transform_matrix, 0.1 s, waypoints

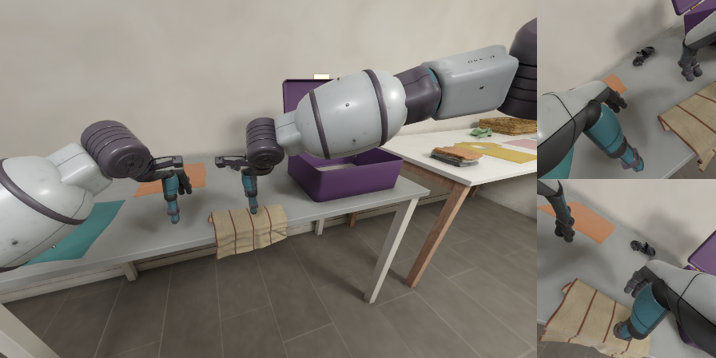R 792 -117 864, 1 1 -100, 100 -9 1, 70, tips 22 12 153, 30 103 155, 6 103 155. L 813 94 881, 6 -8 -99, -99 15 -8, 109, tips 21 7 153, 30 -122 155, 6 -123 155. Base. Head -16 28. Camera 279 -25 1211, 85 -24 -47, -28 -96 0
right matrix: 0.088 0.996 0.009 0.792 0.996 -0.088 0.006 -0.117 0.007 0.009 -1.000 0.864; gripper: 0.070; thumb: 0.022 0.012 0.153; index: 0.030 0.103 0.155; middle: 0.006 0.103 0.155
left matrix: -0.153 -0.986 0.064 0.813 -0.986 0.148 -0.077 0.094 0.067 -0.075 -0.995 0.881; gripper: 0.109; thumb: 0.021 0.007 0.153; index: 0.030 -0.122 0.155; middle: 0.006 -0.123 0.155
base: 0.000 0.000 0.000
head: -0.281 0.485

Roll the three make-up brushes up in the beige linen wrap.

right matrix: 0.088 0.996 0.009 0.784 0.996 -0.088 0.006 -0.116 0.007 0.009 -1.000 0.845; gripper: 0.071; thumb: 0.021 0.013 0.153; middle: 0.007 0.103 0.155
left gripper: 0.108; thumb: 0.022 0.006 0.153
